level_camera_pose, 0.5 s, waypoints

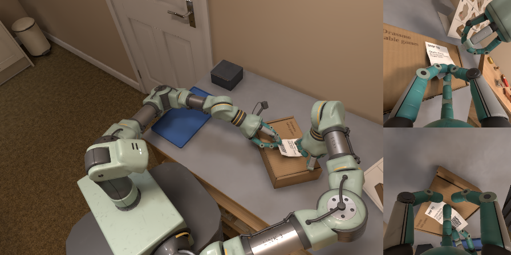R 292 858 476, -1 100 0, -99 -1 -17, 19, tips 0 -17 132, 15 9 132, -15 9 133. L 197 856 556, 80 44 -40, 24 -85 -46, 0, tips 0 7 146, 6 -2 146, -6 -3 147. Base. Camera 978, -11 79 60, 99 14 0
R573715369499600500401499483019t500500500i500500500m500500500 L549714389580544460524415454000t500500500i500500500m500500500 B500500500

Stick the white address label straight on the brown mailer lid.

R569725389500600500401500483018 L549715389580544460524414454000t500492496i489505493m513507492 B500500499
